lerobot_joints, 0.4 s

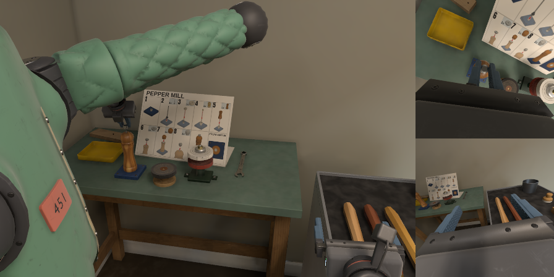R joints 10 14 -17 127 -113 55 -38, 649 16 289, 42 91 -7, 91 -41 8, 110. L joints 102 20 110 133 138 61 -94, 215 818 220, 13 56 -82, 97 -23 0, 18. Torso joints 833. Base. Camera 273 -435 721, 19 89 -42, 98 -21 -1
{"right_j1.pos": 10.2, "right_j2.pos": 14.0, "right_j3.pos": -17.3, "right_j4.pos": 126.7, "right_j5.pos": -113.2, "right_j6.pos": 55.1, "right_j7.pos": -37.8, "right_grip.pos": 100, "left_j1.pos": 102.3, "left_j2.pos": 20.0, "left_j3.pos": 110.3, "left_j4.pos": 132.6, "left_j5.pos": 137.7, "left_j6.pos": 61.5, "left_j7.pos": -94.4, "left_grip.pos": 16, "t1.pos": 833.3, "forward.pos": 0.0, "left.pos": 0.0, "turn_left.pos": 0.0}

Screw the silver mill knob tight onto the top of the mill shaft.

{"right_j1.pos": 10.2, "right_j2.pos": 14.0, "right_j3.pos": -17.3, "right_j4.pos": 126.7, "right_j5.pos": -113.2, "right_j6.pos": 55.1, "right_j7.pos": -37.8, "right_grip.pos": 100, "left_j1.pos": 101.4, "left_j2.pos": 20.2, "left_j3.pos": 111.5, "left_j4.pos": 132.3, "left_j5.pos": 138.9, "left_j6.pos": 61.6, "left_j7.pos": -94.6, "left_grip.pos": 9, "t1.pos": 833.3, "forward.pos": 0.0, "left.pos": 0.0, "turn_left.pos": 0.0}
